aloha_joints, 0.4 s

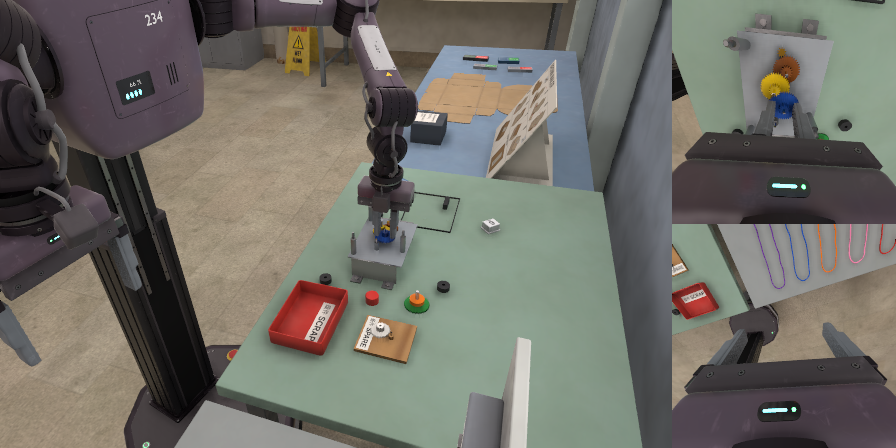R joints -16 127 18 114 -72 31 131, 417 -358 360, 0 0 -100, 0 -100 0, 110. L joints 81 51 -109 96 -65 -8 57, 453 259 82, 0 0 -100, 98 21 0, 24. Torso joints 866. Base. Camera 845 -512 711, -46 68 -58, 85 53 -5
[1.419, 0.887, -1.904, 1.680, -1.132, -0.144, 0.993, 0.22, -0.288, 2.223, 0.321, 1.998, -1.252, 0.544, 2.289, 1.00, 0.866, 0.000, 0.000, 0.000]

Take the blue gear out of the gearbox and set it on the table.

[1.418, 0.896, -1.904, 1.690, -1.125, -0.149, 0.992, 0.00, -0.288, 2.223, 0.321, 1.997, -1.251, 0.544, 2.289, 1.00, 0.866, 0.000, 0.000, 0.000]
